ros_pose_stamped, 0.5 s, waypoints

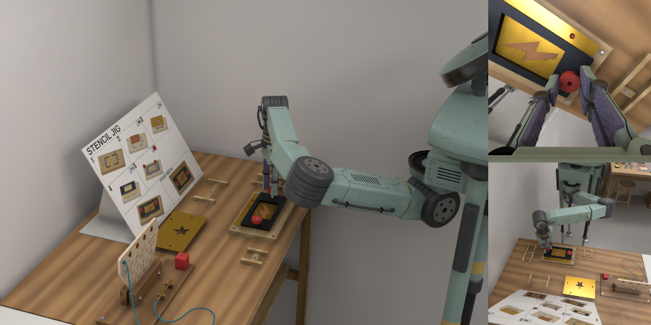R 676 -8 67, -1 0 -100, 67 -74 -1, 28. Base. Camera -104 1495 1048, 44 -76 -47, -86 -51 1
pose: {position: {x: 0.6759, y: -0.0079, z: 0.0668}, orientation: {x: -0.934, y: -0.358, z: 0.002, w: 0.002}}
gripper: {position: 0.0280}
base: {forward: 0.0000, left: 0.0000, turn_left: 0.000}

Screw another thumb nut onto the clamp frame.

pose: {position: {x: 0.6758, y: -0.0079, z: 0.0563}, orientation: {x: -0.934, y: -0.358, z: 0.002, w: 0.002}}
gripper: {position: 0.0204}
base: {forward: -0.0002, left: -0.0001, turn_left: 0.000}
